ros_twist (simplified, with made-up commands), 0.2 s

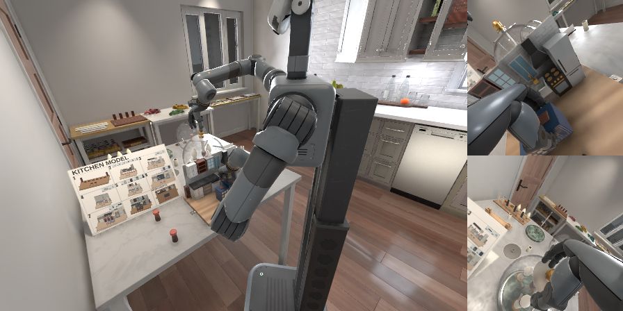R 509 -250 1201, 1 -1 -100, 78 -63 1, 61, tips 16 8 124, 27 85 125, 6 86 124, -13 40 66. L 323 -127 947, -1 2 -100, -77 64 1, 44, tips 17 -15 124, 26 -76 124, 6 -76 124, -14 -43 56. Base. Camera 114 673 1524, 19 -87 -45, -98 -19 -5

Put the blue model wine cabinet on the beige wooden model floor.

right_twist: {linear: {x: 0.000, y: 0.001, z: -0.002}, angular: {x: 0.00, y: 0.00, z: 0.00}}
right_gripper: {position: 0.061}
right_thumb: {thumb_x: 0.000, thumb_y: 0.000, thumb_z: 0.000}
right_index: {index_x: 0.000, index_y: 0.000, index_z: 0.000}
right_middle: {middle_x: 0.000, middle_y: 0.000, middle_z: 0.000}
right_ring: {ring_x: 0.000, ring_y: 0.000, ring_z: 0.000}
left_twist: {linear: {x: 0.001, y: 0.001, z: -0.038}, angular: {x: 0.00, y: 0.00, z: 0.00}}
left_gripper: {position: 0.030}
left_thumb: {thumb_x: 0.000, thumb_y: 0.000, thumb_z: 0.000}
left_index: {index_x: 0.000, index_y: 0.000, index_z: 0.000}
left_middle: {middle_x: 0.000, middle_y: 0.000, middle_z: 0.000}
left_ring: {ring_x: 0.000, ring_y: 0.000, ring_z: 0.000}
cmd_vel: {linear: {x: 0.000, y: 0.000}, angular: {z: 0.00}}
